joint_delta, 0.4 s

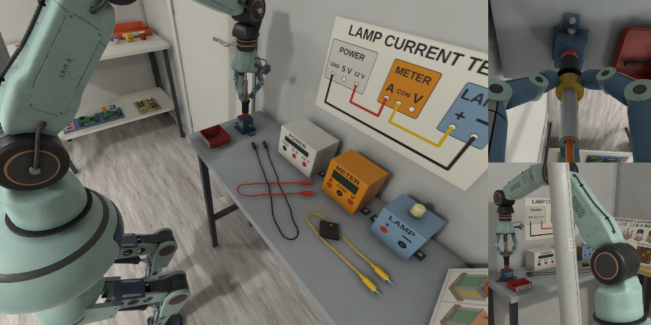R joints -17 25 77 -3 67 -145, 524 157 939, 0 0 -100, -96 29 0, 25, tips 0 -20 146, 18 10 146, -18 10 146. Torso joints 162. Base. Camera 189 -511 1317, 33 66 -68, 90 -44 1

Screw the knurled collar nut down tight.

R500499500501500654481t500517493i480489489m520488489
